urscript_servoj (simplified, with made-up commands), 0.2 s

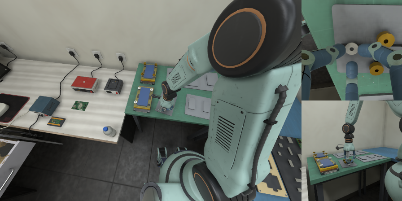R joints -17 22 129 -8 21 74, 336 108 859, 0 0 -100, 65 -76 1, 21, tips 0 -19 147, 16 9 146, -16 10 146. Torso joints 271. Base. Camera 39 210 1503, 49 0 -87, -1 -100 0
servoj([-0.2954, 0.3895, 2.2555, -0.1315, 0.3607, 1.2835])
rq_move(217)
set_thumb([0.000, -0.019, 0.147])
set_index([0.016, 0.009, 0.146])
set_middle([-0.016, 0.010, 0.146])
set_torso([0.271])
set_base([0.000, 0.000, 0.0000])

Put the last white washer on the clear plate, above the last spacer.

servoj([-0.2945, 0.4137, 2.2551, -0.1406, 0.3359, 1.2925])
set_thumb([0.000, -0.018, 0.146])
set_index([0.016, 0.009, 0.147])
set_middle([-0.016, 0.009, 0.147])
